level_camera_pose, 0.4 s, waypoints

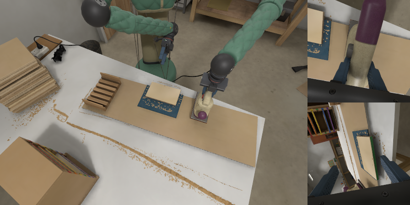R 29 737 727, -31 43 -85, 14 90 41, 90. L 257 682 436, 0 100 0, 94 0 -35, 34. Base. Camera 1669, -3 87 49, 100 3 0
R507684432469543415514590541090 L564671359500600500594500465034 B500500500

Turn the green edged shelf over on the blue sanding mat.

R516702406466531411512595529090 L564669359500600500594500465024
